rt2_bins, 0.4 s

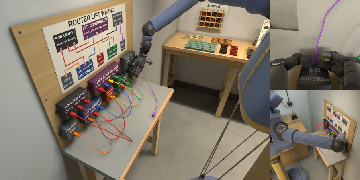R 790 -375 90, 25 2 -97, 3 100 2, 24, tips 0 -24 158, 15 23 160, -15 23 160. Base. Camera 332 683 768, 33 -74 -58, -91 -41 0

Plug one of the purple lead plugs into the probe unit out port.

0 123 128 139 127 128 129 215 128 128 128 128 128 128 128 128 128 128 128 128
